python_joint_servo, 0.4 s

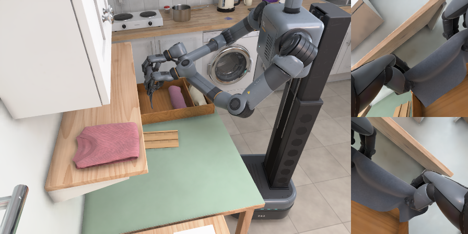R joints 27 44 -42 93 -4 -30 63, 708 -168 998, 52 14 -84, 83 17 53, 5, tips 18 38 122, 25 60 124, 6 58 124, -14 43 57. L joints 36 13 -53 82 -31 -70 82, 674 -7 997, 53 7 -85, -83 -18 -53, 9, tips 16 -36 122, 25 -61 124, 6 -63 124, -14 -43 57. Torso joints 739. Base. Camera 498 1068 1699, 4 -77 -64, -100 -2 -5
right.servo_j([0.479, 0.771, -0.739, 1.619, -0.073, -0.519, 1.095])
right.gripper.move(0.005)
right.move_thumb(0.018, 0.038, 0.122)
right.move_index(0.025, 0.060, 0.124)
right.move_middle(0.006, 0.058, 0.124)
right.move_ring(-0.014, 0.043, 0.057)
left.servo_j([0.628, 0.223, -0.923, 1.423, -0.540, -1.218, 1.433])
left.gripper.move(0.009)
left.move_thumb(0.016, -0.036, 0.122)
left.move_index(0.025, -0.061, 0.124)
left.move_middle(0.006, -0.063, 0.124)
left.move_ring(-0.014, -0.043, 0.057)
torso.move(0.739)
base.move(0.000, 0.000, 0.000)

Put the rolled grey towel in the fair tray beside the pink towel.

right.servo_j([0.433, 0.677, -0.698, 1.511, -0.216, -0.426, 1.126])
right.gripper.move(0.000)
right.move_thumb(0.018, 0.046, 0.119)
right.move_index(0.025, 0.055, 0.122)
right.move_middle(0.006, 0.053, 0.122)
left.servo_j([0.618, 0.219, -0.956, 1.332, -0.612, -1.153, 1.532])
left.gripper.move(0.000)
left.move_thumb(0.018, -0.046, 0.119)
left.move_index(0.025, -0.055, 0.122)
left.move_middle(0.006, -0.058, 0.122)
left.move_ring(-0.013, -0.042, 0.057)
